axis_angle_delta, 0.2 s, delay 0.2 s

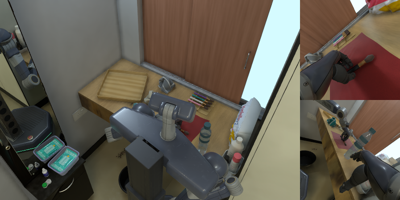R 248 -151 902, 18 25 -95, 54 78 31, 96, tips 15 -12 123, 21 106 124, 4 106 125, -13 107 122, -28 104 102. L 417 229 815, 14 -4 -99, -99 -5 -13, 21, tips 15 -28 125, 21 -65 126, 4 -64 125, -13 -65 121, -28 -68 109. Base. Camera -515 -427 2235, 50 49 -72, 69 -73 -1

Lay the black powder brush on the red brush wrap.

right position: 0.0 0.0 0.0; rotation: 0.94 -0.20 -0.27 0.1
left position: 0.3 0.0 2.6; gripper: 2.1; thumb: 0.0 0.0 0.0; index: 0.0 0.1 0.0; middle: 0.0 0.0 0.0; ring: 0.0 0.0 0.0; little: 0.0 0.1 0.0
base: 0.0 0.0 0.0
